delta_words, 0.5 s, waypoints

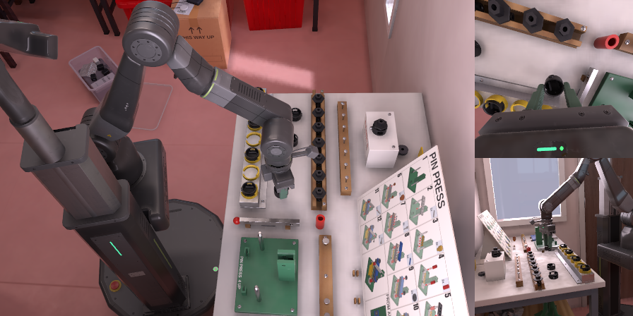R 1 1089 638, 0 100 0, 25 0 -97, 39. Base. Camera 1155, -9 82 56, 99 11 0

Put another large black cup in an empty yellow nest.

R left 27 up 24 away 22 ccw 47 close 10
